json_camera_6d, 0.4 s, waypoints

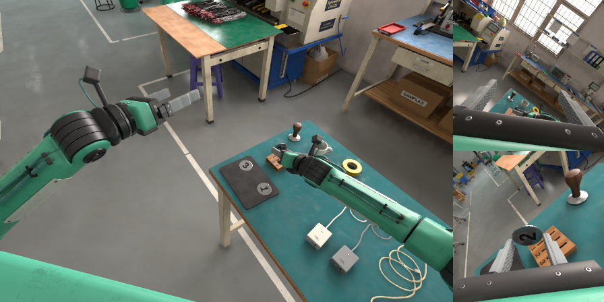R 205 2 880, -32 -31 90, 92 13 37, 52. L -108 -124 520, 70 -49 53, 68 21 -70, 110. Camera 752, 0 -66 -75
{"right": {"position": [0.205, 0.002, 0.880], "rotation": [0.226, -0.944, -0.241, 0.921, 0.126, 0.368], "gripper": 0.052}, "left": {"position": [-0.108, -0.124, 0.520], "rotation": [-0.234, -0.849, -0.474, 0.679, 0.206, -0.705], "gripper": 0.110}}

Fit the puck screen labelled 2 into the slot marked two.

{"right": {"position": [0.227, 0.001, 0.899], "rotation": [-0.129, -0.903, -0.410, 0.881, -0.295, 0.371], "gripper": 0.046}, "left": {"position": [-0.107, -0.124, 0.520], "rotation": [-0.233, -0.849, -0.474, 0.679, 0.207, -0.704], "gripper": 0.110}}
